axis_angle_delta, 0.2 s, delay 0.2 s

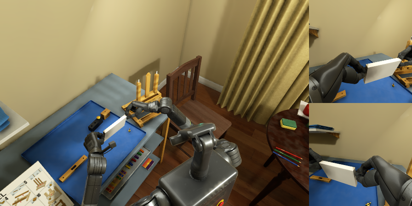R 549 24 203, 10 72 -69, 90 23 37, 0, tips 15 40 124, 23 48 124, 6 49 125, -10 41 60, -21 40 54. L 499 205 204, 44 -57 -69, -90 -24 -37, 0, tips 14 -40 124, 23 -48 125, 6 -50 125, -10 -41 60, -22 -41 55. Base. Camera -147 415 1137, 54 -44 -72, -58 -81 7

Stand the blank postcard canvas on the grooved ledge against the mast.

right position: -0.3 0.3 0.1; rotation: 0.32 -0.01 0.95 0.4; thumb: 0.0 0.3 -0.1; index: 0.1 0.2 0.1; middle: 0.0 -0.1 0.0; ring: 0.0 0.0 0.0; little: 0.1 -0.1 0.1
left position: 0.0 -0.2 0.0; rotation: -0.26 -0.27 -0.93 0.3; thumb: 0.0 -0.4 -0.1; index: 0.0 -0.1 0.1; middle: 0.0 0.2 -0.1; ring: 0.0 0.0 0.0; little: 0.0 0.0 0.0
base: 0.0 -0.1 -0.1
